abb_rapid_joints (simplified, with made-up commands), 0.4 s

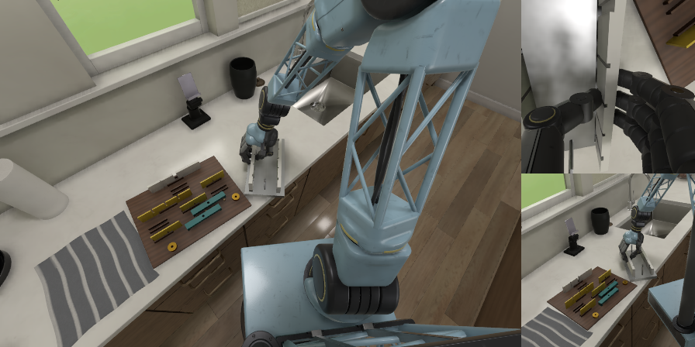R joints 6 22 20 128 15 26 -82, 558 166 990, 6 25 -97, 15 95 26, 8, tips 0 -18 175, 30 14 177, 0 13 177, -30 13 178. Torso joints 538. Camera 10 196 1676, 55 -6 -83, -11 -99 0
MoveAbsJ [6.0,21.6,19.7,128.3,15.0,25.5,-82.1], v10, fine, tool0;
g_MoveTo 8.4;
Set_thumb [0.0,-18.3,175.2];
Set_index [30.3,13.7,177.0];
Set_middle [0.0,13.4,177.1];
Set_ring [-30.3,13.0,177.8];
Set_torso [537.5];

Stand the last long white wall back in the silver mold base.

MoveAbsJ [6.0,22.8,19.7,128.6,14.8,24.2,-82.2], v30, fine, tool0;
g_MoveTo 0.0;
Set_thumb [0.0,9.1,161.1];
Set_index [30.3,1.8,172.2];
Set_middle [0.0,0.8,172.3];
Set_ring [-30.3,-1.0,172.5];
